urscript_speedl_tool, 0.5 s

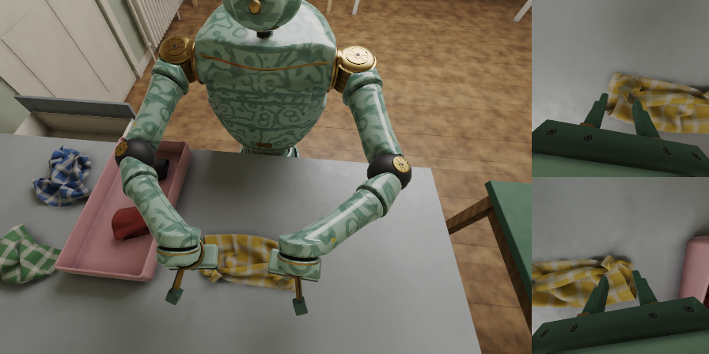R -173 679 136, -1 100 1, -100 -1 -2, 42. L 60 677 117, 2 100 1, -98 2 18, 43. Base. Camera 764, -1 86 51, 100 1 0

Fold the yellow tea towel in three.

speedl(in_tool([0.022, -0.035, 0.027, 0.01, 0.03, 0.21]), a=5) # right
rq_move(164) # right
speedl(in_tool([-0.014, 0.021, 0.028, -0.02, 0.00, -0.50]), a=5) # left
rq_move(162) # left
set_base([0.000, 0.000, 0.000])
